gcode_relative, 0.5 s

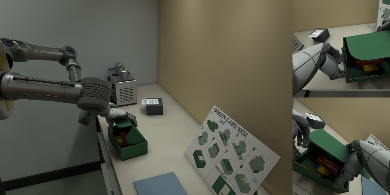R 602 -56 956, 16 2 -99, 98 10 16, 104, tips 9 -11 132, 25 120 131, 7 120 133, -11 120 129. L 588 84 909, 4 -43 -90, -95 -30 10, 31, tips 15 -27 134, 25 -72 135, 7 -75 135, -12 -76 132. Base. Camera 376 -1119 1651, 29 85 -43, 95 -32 -1

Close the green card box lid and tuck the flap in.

T1 G91 G1 X-20.7 Y-1.6 Z9.4 A-0.5 B4.6 C0.0 S103.7
T1 M100 (thumb) 0.1 -1.2 0.2
T1 M100 (middle) 0.1 0.3 0.8
T2 G91 G1 X-0.5 Y-0.4 Z0.4 A0.0 B0.0 C0.0 S34.9
T2 M100 (index) -0.4 -2.3 -0.9
